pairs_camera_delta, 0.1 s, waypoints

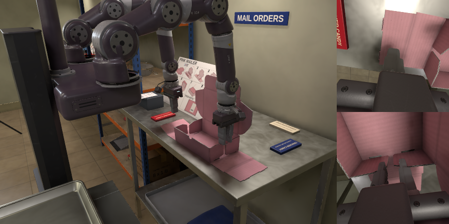R 220 108 1014, 5 93 37, 84 -24 49, 24. L 30 -10 1275, 11 91 40, 54 28 -79, 0. Base. Camera 560, -4 -93 -37

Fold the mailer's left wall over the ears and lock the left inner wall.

R: position x=-1 y=+9 z=+4 rotation rx=-0.2 ry=-0.5 rz=+1.0 grip=+2 | L: position x=-15 y=+3 z=+27 rotation rx=+4.0 ry=+2.5 rz=-8.1 | base forward=-1 left=+0 turn_left=+0.0
